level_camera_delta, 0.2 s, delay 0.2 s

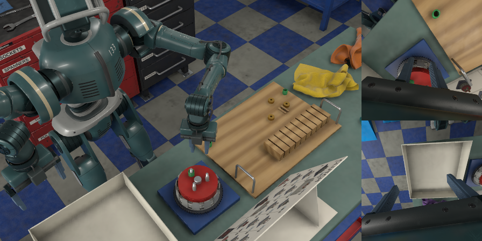R -403 845 539, 0 100 0, 68 0 73, 110. L 2 1042 801, 1 100 -1, 98 -1 -19, 36. Base. Camera 2032, -4 74 67, 100 6 0

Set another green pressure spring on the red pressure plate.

R500500500 L531536586501523501500 B500500500
